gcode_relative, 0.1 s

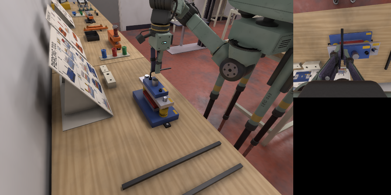R 592 -85 164, 1 0 -100, 9 100 0, 5. Base. Camera 870 406 477, -33 -69 -64, -91 41 3

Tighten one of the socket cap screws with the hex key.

G91 G1 X0.0 Y1.6 Z0.1 A-0.1 B-0.2 C-4.0 S0.4
